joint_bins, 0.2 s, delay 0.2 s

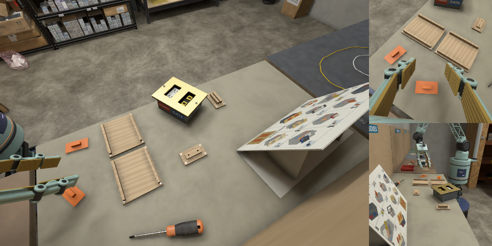R joints 67 36 120 59 43 35, 458 -514 123, 53 25 -81, 44 -90 1, 78. Torso joints 140. Base. Camera 688 -809 570, 25 52 -82, 89 -45 -1

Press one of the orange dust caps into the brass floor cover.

134 134 125 126 132 120 113 128 128 128 128
